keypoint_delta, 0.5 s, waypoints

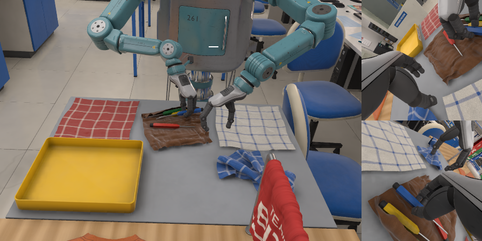R 51 646 1012, -1 100 0, 49 0 -87, 13, tips 15 31 125, 21 59 126, 5 58 125. L 145 602 867, -2 99 -15, 97 6 25, 61, tips 15 -9 124, 21 -85 125, 4 -85 125. Base. Camera 685, 3 56 83, 100 -5 0

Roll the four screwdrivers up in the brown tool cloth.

R501499482507500490493500511t501516496i500491497m500495498 L500500500504501501496500499t500500500i500500500m500500500 B500500500
